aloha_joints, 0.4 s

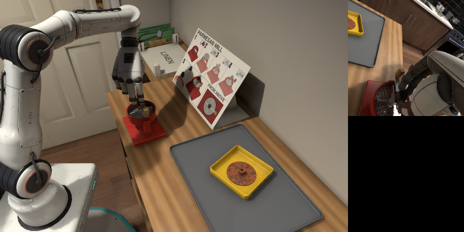R joints -62 20 85 -70 137 99, 350 366 171, 0 -1 -100, 1 -100 1, 21, tips 20 43 176, 34 86 178, 9 85 177, -15 61 79, -31 59 72. Torso joints 395. Camera 528 -448 786, -4 75 -66, 100 2 -4
[-1.079, 0.357, 1.483, -1.219, 2.398, 1.721, 0.16, 0.020, 0.043, 0.176, 0.034, 0.086, 0.178, 0.009, 0.085, 0.177, -0.015, 0.061, 0.079, -0.031, 0.059, 0.072, 0.395]

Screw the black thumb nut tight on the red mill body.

[-1.167, 0.173, 1.722, -1.190, 1.975, 1.534, 0.20, 0.019, 0.039, 0.177, 0.034, 0.089, 0.178, 0.009, 0.089, 0.178, -0.015, 0.062, 0.079, -0.030, 0.059, 0.073, 0.395]
